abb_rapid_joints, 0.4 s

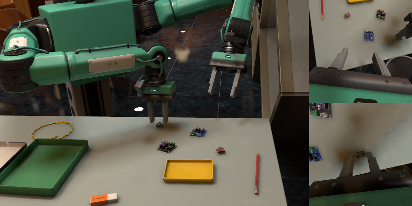R joints 90 13 -93 98 90 -87 -50, 520 45 31, 0 -1 -100, -71 -71 1, 33. L joints 116 59 -123 110 -65 40 -23, 606 227 103, 31 -55 -77, -87 -49 1, 61. Torso joints 499. Camera 1408 -385 513, -83 39 -40, 46 88 -9
T_ROB_R: MoveAbsJ [90.4,13.1,-93.0,98.1,89.8,-87.4,-50.0], vmax, fine, tool0;
T_ROB_R: g_MoveTo 32.9;
T_ROB_L: MoveAbsJ [116.5,59.2,-122.5,109.6,-65.3,39.7,-23.5], vmax, fine, tool0;
T_ROB_L: g_MoveTo 61.0;
Set_torso [499.1];

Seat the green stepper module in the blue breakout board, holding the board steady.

T_ROB_R: MoveAbsJ [89.4,13.0,-93.5,97.9,88.8,-86.8,-50.0], vmax, fine, tool0;
